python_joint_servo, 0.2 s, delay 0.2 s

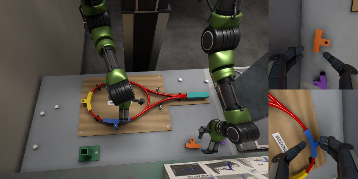R joints -15 -9 100 11 -111 27, 396 -134 117, 30 -4 -95, 94 -17 30, 34, tips 0 -26 145, 12 25 146, -12 25 147. L joints 6 16 60 4 -99 -14, 547 232 60, 31 -19 -93, -95 4 -32, 50, tips 0 34 146, 12 -33 147, -12 -33 147. Torso joints 845. Base. Camera 630 -123 825, -46 5 -89, 7 100 2
right.servo_j([-0.260, -0.150, 1.742, 0.187, -1.940, 0.466])
right.gripper.move(0.034)
right.move_thumb(0.000, -0.026, 0.145)
right.move_index(0.012, 0.025, 0.146)
right.move_middle(-0.012, 0.025, 0.147)
left.servo_j([0.108, 0.287, 1.044, 0.078, -1.726, -0.237])
left.gripper.move(0.050)
left.move_thumb(0.000, 0.034, 0.146)
left.move_index(0.012, -0.033, 0.147)
left.move_middle(-0.012, -0.033, 0.147)
torso.move(0.845)
base.move(0.000, 0.000, 0.000)

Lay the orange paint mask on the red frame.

left.servo_j([0.105, 0.307, 1.002, 0.098, -1.709, -0.231])
